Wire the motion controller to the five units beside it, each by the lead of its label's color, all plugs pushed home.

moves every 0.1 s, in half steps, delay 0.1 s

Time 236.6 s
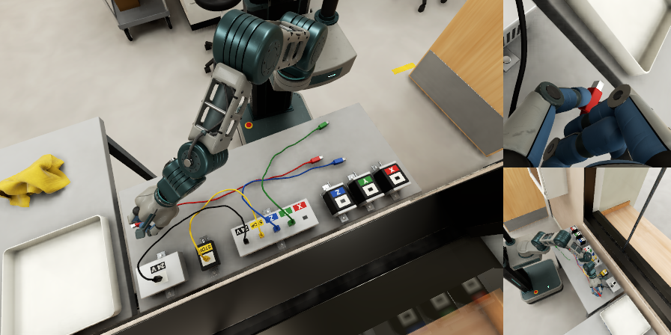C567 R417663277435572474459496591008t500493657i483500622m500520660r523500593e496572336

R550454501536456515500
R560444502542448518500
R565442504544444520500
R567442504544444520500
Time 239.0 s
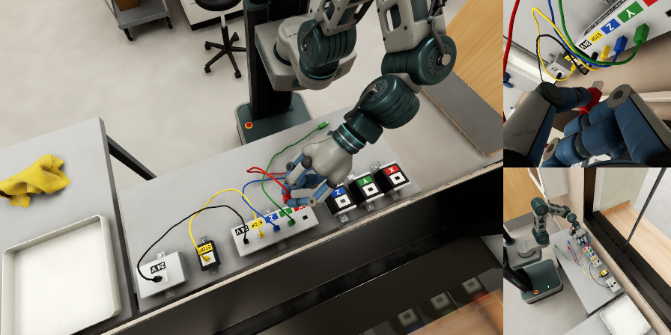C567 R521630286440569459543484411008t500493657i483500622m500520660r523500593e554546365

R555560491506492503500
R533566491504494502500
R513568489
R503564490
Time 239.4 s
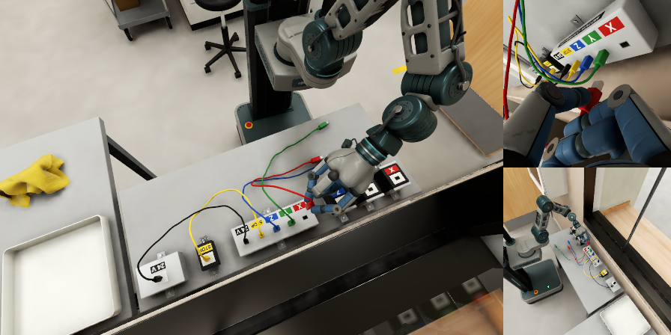C567 R532643284440569459548489413008t500493657i483500622m500520660r523500593e563551355

R499550490
R499536492
R500522496
R502514498
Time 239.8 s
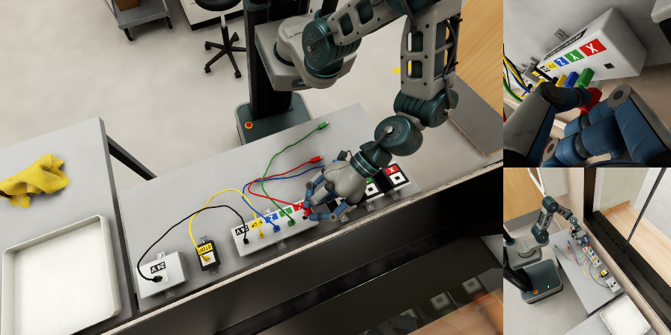C567 R532653282440569459548489413008t500493657i483500622m500520660r523500593e565555349

hold
hold
hold
hold
R500506500
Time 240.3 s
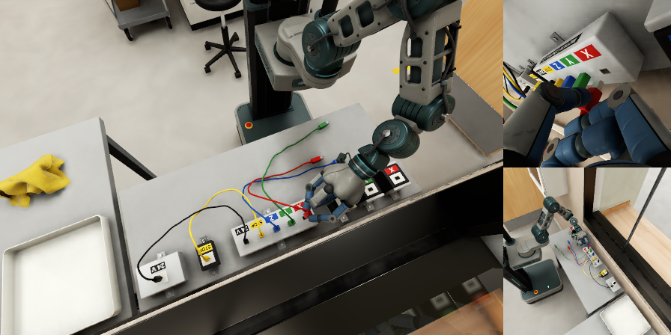C567 R532655282441569459548489413008t500493657i483500622m500520660r523500593e565555349

R500512500
R500514500
R500512500500500502500
R502508500
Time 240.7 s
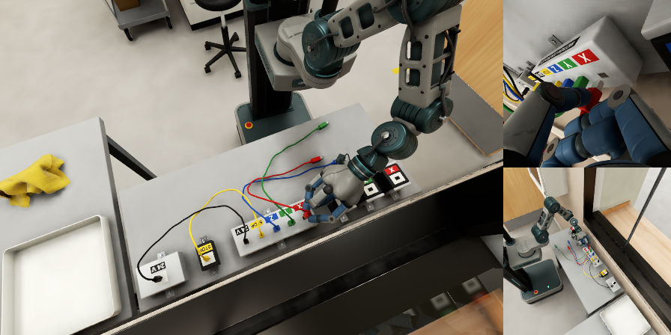C567 R532657282441569459548489413008t500493657i483500622m500520660r523500593e566556348

R502506500
R500508500
R498512500
R500508500
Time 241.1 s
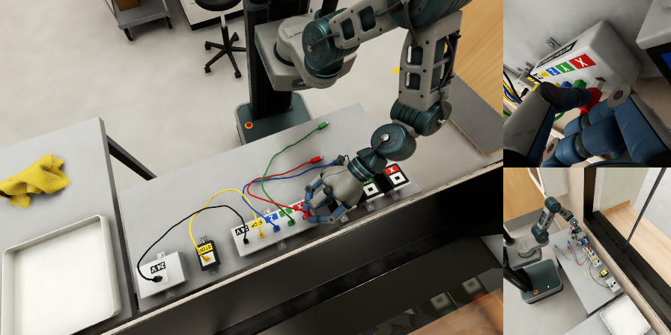C567 R532658282440569459548490413008t500493657i483500622m500520660r523500593e567557346

hold
hold
hold
hold
R498504500
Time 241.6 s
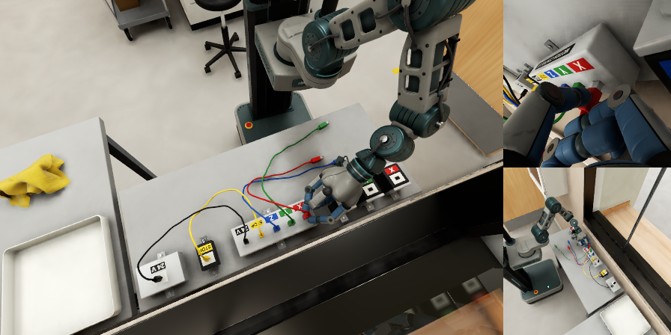C567 R532659282440569459548490413008t500493657i483500622m500520660r523500593e567558346

R498510500
R498512500
R498514500
R496514498
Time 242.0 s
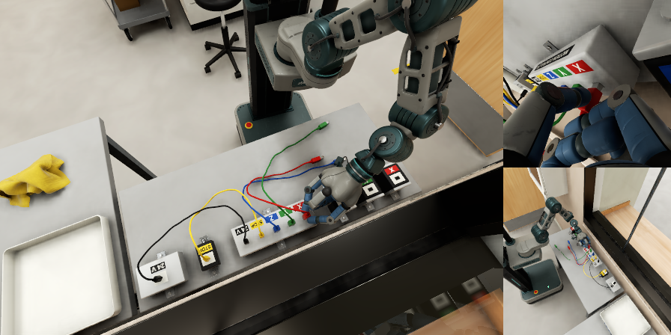C567 R532660282440569459548489413007t500493657i483500622m500520660r523500593e568559345

R496516500
R496520498
R494522499
R494524499
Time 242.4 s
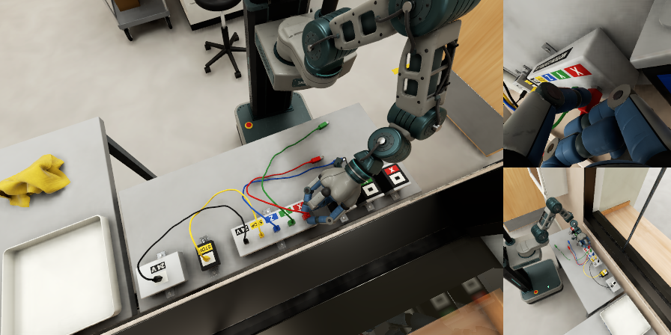C567 R532661282440568458548489413007t500494657i483500622m500520660r523500593e568560344

R494520499
hold
hold
hold
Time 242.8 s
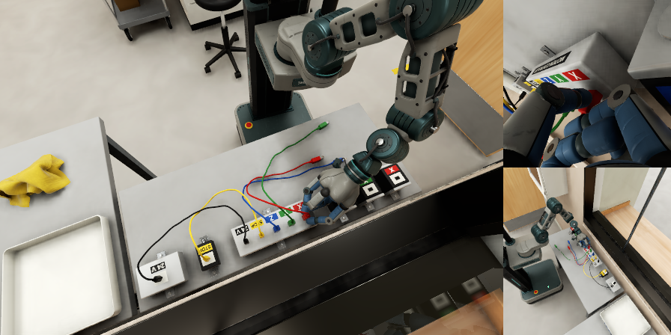C567 R532663282440568458548489413007t500495656i483500622m500521660r523500593e568560343

R496512498
R498506498
R498504500
R498502500
hold
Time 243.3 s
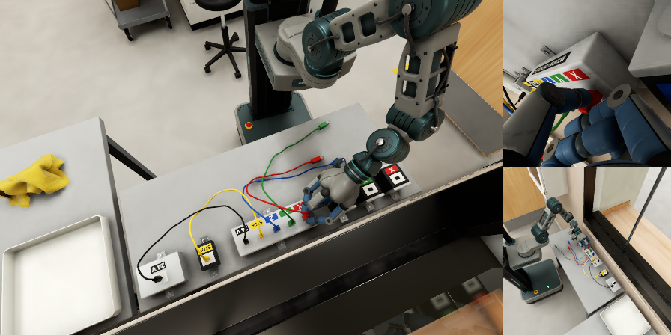C567 R532663282440569459548489413007t500494656i483500622m500521660r523500593e568560344

hold
Rt500488499m500508499
hold
R498502500t500488498m500508499
Rt500485500m500505498
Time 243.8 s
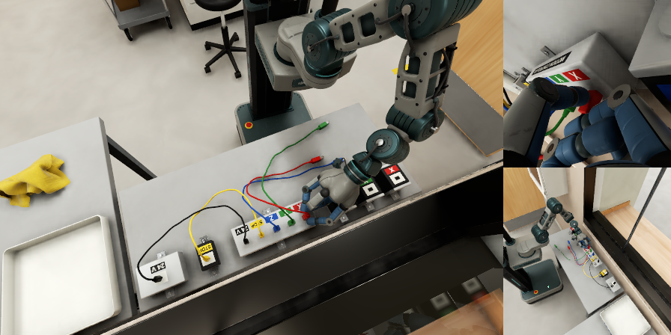C567 R532663282440569459548490413022t500485655i483500622m500526659r523500593e568560344

Rt500490502m500499498
Rt500494503m500496499
hold
hold
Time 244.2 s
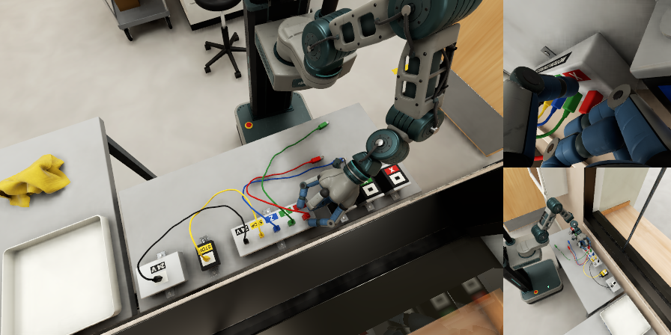C567 R532663282440569459548490413034t500474656i483500622m500527657r523500593e568560344

hold
Rm500499500
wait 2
R502498500
R506492501
R514482505
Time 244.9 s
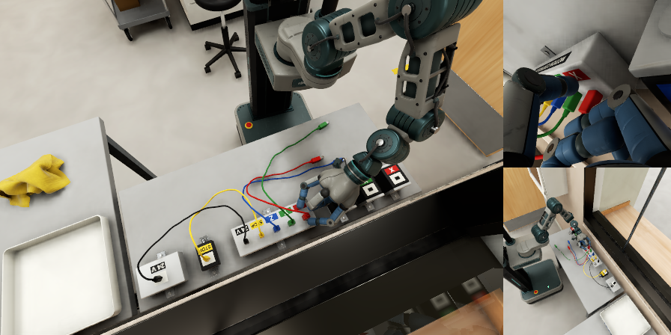C567 R532662282440569459548490413031t500474657i483500622m500524657r523500593e568560344

R519472510500500498500
R522458522503500494500
R521448534507502487500
R515438549510502477500
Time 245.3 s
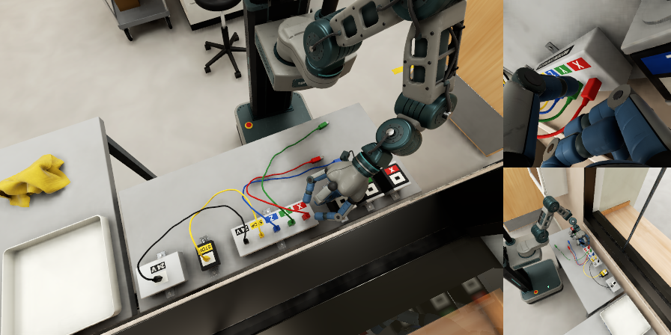C567 R537654287443572461547489412031t500474657i483500622m500524657r523500593e566553353

R508434564515502466500
R499436572522502454500
R499444572527502443500
R504460564530502437500
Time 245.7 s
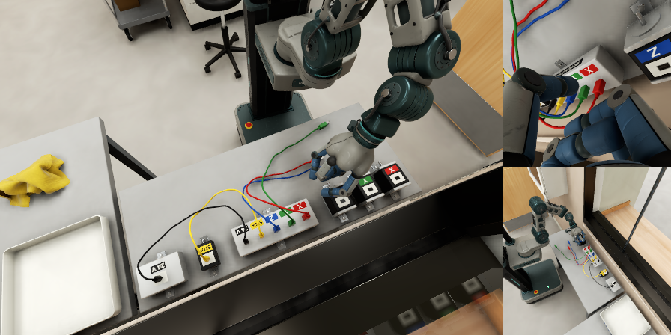C567 R539642301469591472542487410031t500474657i483500622m500524657r523500593e547543376

R513476553532502435500
R522492538534502433500
R525506530534502431500
R527518528536502432500
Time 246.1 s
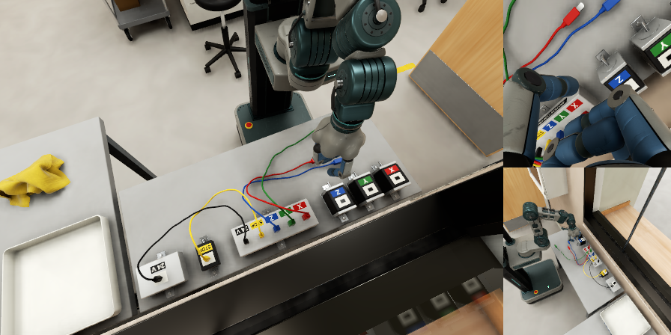C567 R544639310507599491536489407031t500474657i483500622m500524657r523500593e536543381

R527528528534502433500
R527544530530502439500
R523558532527502445500
R521572532522502458500
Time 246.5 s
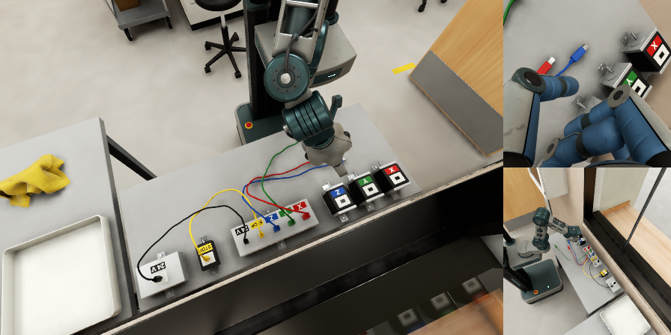C567 R551648318552584515532497405031t500474657i483500622m500524657r523500593e520547359

R515580529517502468500
R510572523510502479500
R506558518505502487500
R503538510
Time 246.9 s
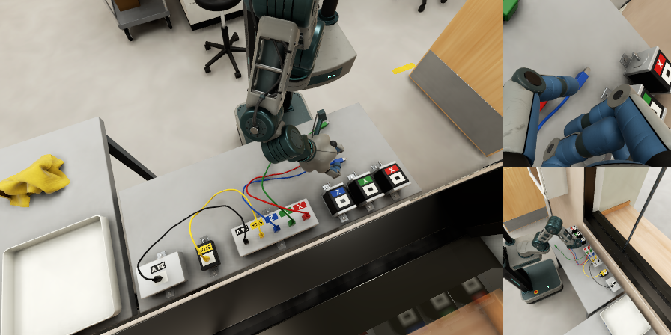C567 R554662323566572521531500405031t500474657i483500622m500524657r523500593e511557344

R500522502
hold
hold
R500500500
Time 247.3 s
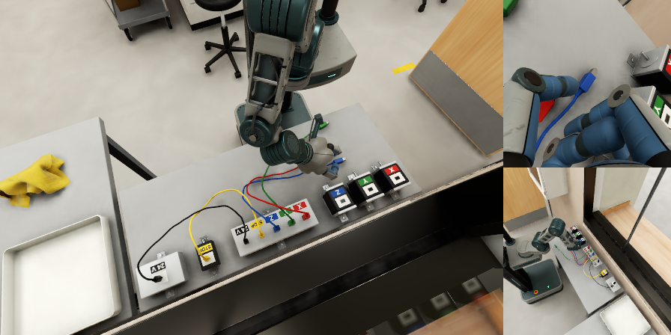C567 R554665323566572521530500405031t500474657i483500622m500524657r523500593e510558342

R500500500502500500500
hold
R500500500500500500500
R502502502
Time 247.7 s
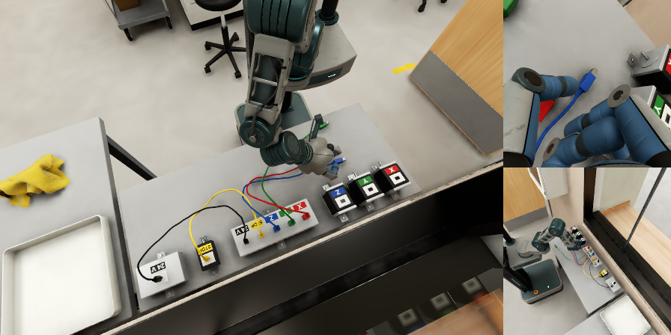C567 R554665323566572521530500405031t500474657i483500622m500524657r523500593e510558342

R508508503
R514514505
R521520506
R523522506
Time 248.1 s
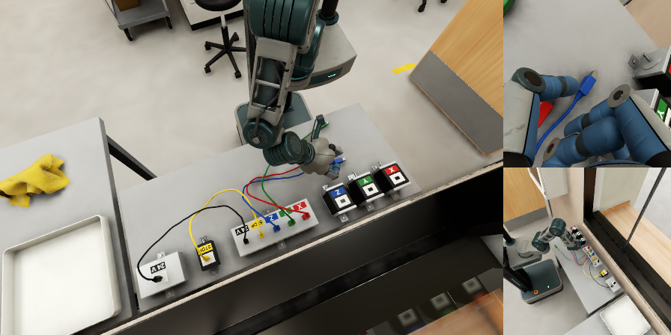C567 R556667324566572521530500405031t500474657i483500622m500524657r523500593e510559341

R521524506
R519524506
R513520505
R508516503
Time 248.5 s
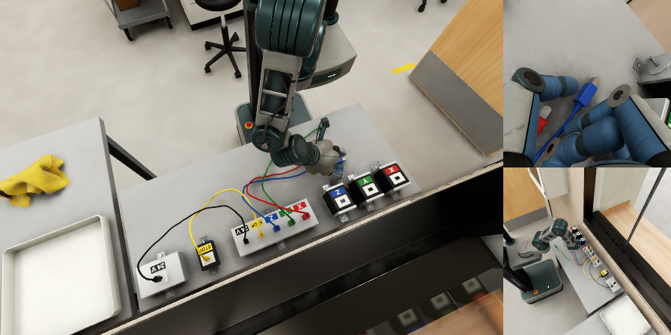C567 R561673325566572521530500405031t500474657i483500622m500524657r523500593e513562337

R504510502
R502506500
hold
R500500500
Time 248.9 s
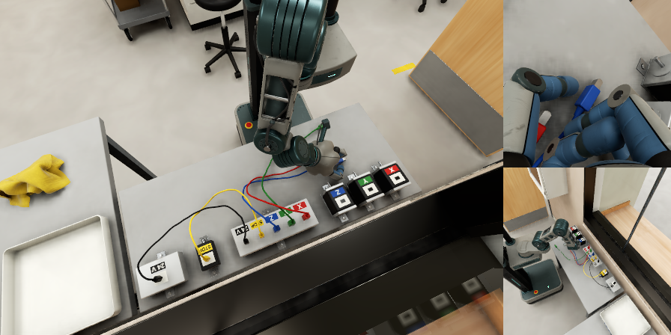C567 R562674326566572521530500405031t500474657i483500622m500524657r523500593e513563335

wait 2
Rt500508500m500492500
Rt500516499m500487496
Rt500517498m500486496
Rt500519495m500485494
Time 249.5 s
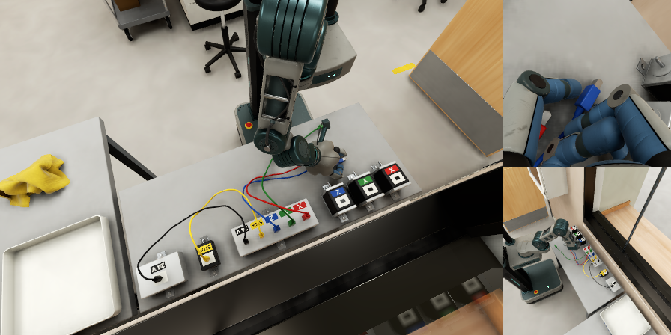C567 R561674326566572521530500405012t500485657i483500622m500516656r523500593e513563336

Rt500521491m500485494
Rt500523489m500484492
Rm500482491
Rt500518490m500479489
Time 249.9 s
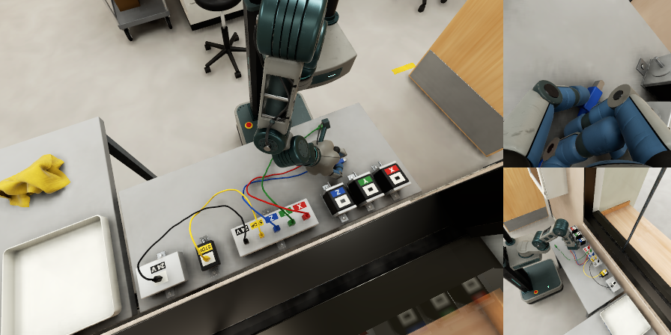C567 R561674326566572521530500405008t500492657i483500622m500518658r523500593e513563336

Rm500477488
Rt500516491
hold
hold
